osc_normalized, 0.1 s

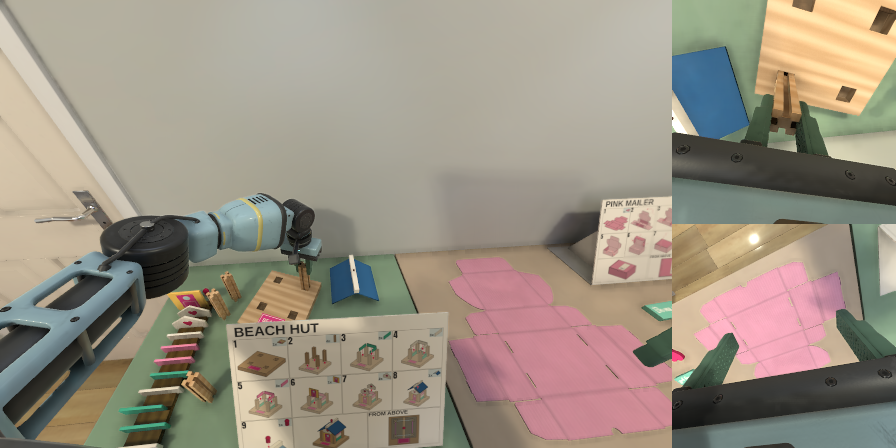R 324 -468 333, 1 -1 -100, 1 100 -1, 110. L 615 150 117, 0 0 -100, 19 98 0, 25. Base. Head 5 38. Camera 156 8 663, 79 7 -62, 9 -100 0

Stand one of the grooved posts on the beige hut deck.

[0.000, 0.000, 0.000, 0.000, 0.000, 0.000, -1.00, 0.000, 0.000, -0.017, 0.000, 0.000, 0.000, 1.00, 0.000, 0.000, 0.000, 0.000, 0.000]
